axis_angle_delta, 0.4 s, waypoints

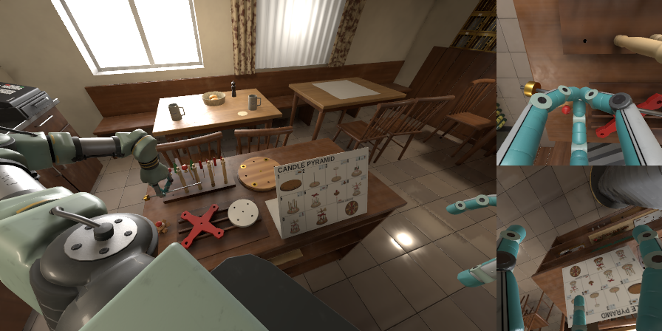R 402 -205 391, 0 0 -100, 0 100 0, 142, tips 0 -82 147, 71 41 147, -71 41 147. L 229 592 126, -3 3 -100, 99 -12 -3, 2, tips 0 8 146, 6 -2 145, -11 -6 147. Base. Head 37 42. Camera 91 51 668, 59 44 -67, 60 -80 0

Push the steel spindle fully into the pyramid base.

right position: 0.1 0.1 0.0
left position: 0.0 0.0 0.9; rotation: 0.08 -0.03 1.00 0.7; gripper: 0.0; thumb: -0.1 -0.8 -0.4; index: -1.1 0.4 -0.6; middle: 1.5 1.0 -0.9
base: 0.0 0.0 0.0
